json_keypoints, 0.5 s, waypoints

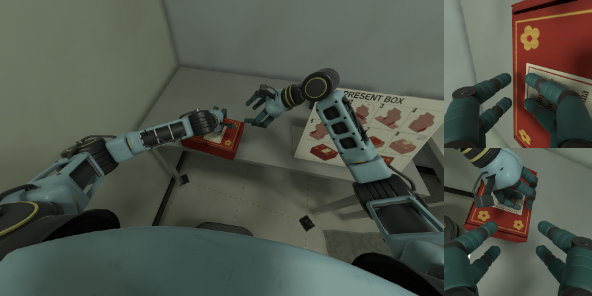R 521 -42 987, 24 62 -74, 95 1 31, 49, tips 19 -33 131, 19 33 131, -19 32 131, -19 -33 131. L 569 82 884, 73 -14 -67, -66 12 -74, 16, tips 19 16 131, 19 -16 131, -19 -16 131, -19 16 131. Base. Head 8 58. Camera 119 10 1372, 53 7 -85, 14 -99 0
{"right": {"points": [492.0, -117.3, 1075.9, 487.6, -42.8, 975.7, 553.5, -42.0, 997.6], "thumb": [18.7, -33.1, 131.2], "index": [18.6, 32.6, 131.0], "middle": [-18.6, 32.5, 131.2], "ring": [-18.6, -32.5, 131.1]}, "left": {"points": [481.7, 99.0, 964.2, 557.1, 84.1, 870.3, 580.9, 79.7, 897.0], "thumb": [19.0, 16.2, 131.3], "index": [18.6, -16.1, 131.1], "middle": [-18.6, -15.8, 131.1], "ring": [-18.6, 16.2, 130.9]}, "base": [0.0, 0.0, 0.000], "head": [0.141, 1.010]}

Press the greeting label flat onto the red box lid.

{"right": {"points": [494.4, -116.4, 1074.4, 489.5, -42.0, 974.1, 556.1, -41.1, 996.0], "thumb": [18.7, -33.3, 131.2], "index": [18.6, 32.8, 131.1], "middle": [-18.6, 32.7, 131.2], "ring": [-18.6, -32.9, 131.1]}, "left": {"points": [486.6, 98.8, 959.4, 560.4, 84.3, 863.5, 587.8, 79.2, 894.4], "thumb": [18.0, 21.5, 132.4], "index": [18.6, -16.0, 131.5], "middle": [-18.6, -15.7, 131.2], "ring": [-18.6, 22.8, 132.8]}, "base": [-0.1, 0.0, 0.000]}
